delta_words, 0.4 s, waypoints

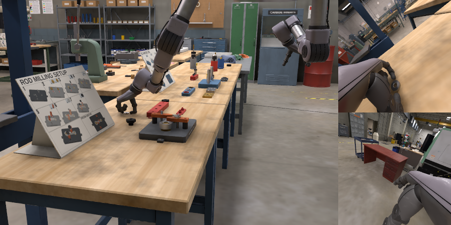R 677 199 1829, 6 94 34, 100 -7 -1, 96, tips 15 -12 123, 26 105 124, 5 106 125, -16 106 122, -40 102 103. L -216 442 1665, 1 100 1, 96 0 -27, 21, tips 16 -21 108, 23 -71 109, 5 -43 74, -11 -40 66, -27 -38 59. Base. Camera 440, 0 25 97, 100 0 0

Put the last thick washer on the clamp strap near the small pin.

R right 0t500500500i500500500m500500500r500500500l500500500 L left 1 close 3t500496500i500503500m500500500r500500500l500499500 B500500500
